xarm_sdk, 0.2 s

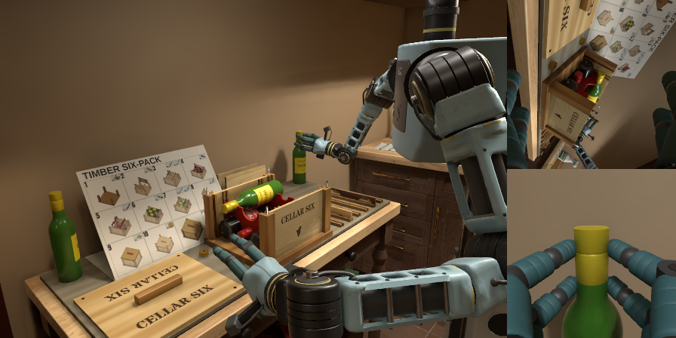R 433 -702 210, 92 -34 19, -34 -94 0, 21, tips 19 -18 130, 19 19 131, -19 19 131, -19 -18 131. L 391 331 172, 61 -73 -32, 49 3 87, 112, tips 19 66 131, 19 -66 131, -19 -66 131, -19 66 131. Base. Camera 222 889 533, 25 -93 -27, -97 -25 -3
right.set_servo_cartesian([433.0, -702.4, 210.3, -0.2, -78.8, 160.2])
right.set_gripper_position(158)
right.move_thumb(18.9, -18.1, 130.4)
right.move_index(18.6, 18.9, 131.1)
right.move_middle(-18.6, 18.7, 130.6)
right.move_ring(-18.6, -18.1, 130.9)
left.set_servo_cartesian([390.9, 330.9, 171.8, 110.0, 21.8, 47.6])
left.set_gripper_position(850)
left.move_thumb(18.6, 66.1, 131.0)
left.move_index(18.6, -66.1, 131.0)
left.move_middle(-18.6, -66.1, 131.0)
left.move_ring(-18.6, 66.1, 131.0)
base.move(0.0, 0.0, 0.0)

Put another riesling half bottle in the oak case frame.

right.set_servo_cartesian([433.6, -702.3, 212.3, -0.3, -78.9, 160.3])
right.set_gripper_position(44)
right.move_thumb(18.1, 7.2, 117.9)
right.move_index(18.6, -19.6, 107.4)
right.move_middle(-18.6, -17.7, 108.9)
right.move_ring(-18.6, 19.3, 108.3)
left.set_servo_cartesian([390.9, 330.9, 171.7, 109.9, 21.9, 47.6])
